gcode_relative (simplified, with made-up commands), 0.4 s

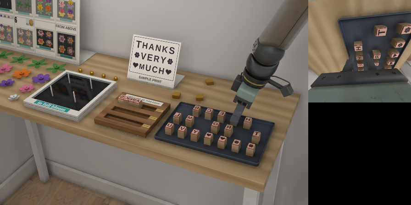R 451 -217 38, 29 0 -96, -2 100 0, 35. Base. Camera 205 720 705, 40 -74 -55, -89 -45 -4

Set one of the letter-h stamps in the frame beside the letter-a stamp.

G91 G1 X0.0 Y0.2 Z-5.7
